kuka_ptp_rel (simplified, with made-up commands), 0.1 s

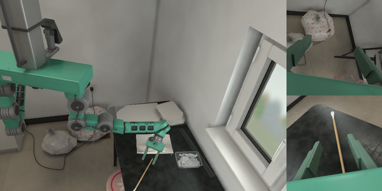R joints 73 -8 76 20 60 158 43, -42 -674 87, -81 23 -54, 27 96 0, 60. L joints 20 -14 6 131 67 -106 -152, 452 264 145, 66 -34 -67, -7 -92 39, 104. Torso joints 221. Base. Camera -948 -721 1264, 80 10 -59, 18 -98 8

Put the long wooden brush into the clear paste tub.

R: PTP_REL {A1 0.53, A2 -0.02, A3 -2.66, A4 2.05, A5 1.92, A6 -2.17, A7 2.06}
R: GRIP(37.7)
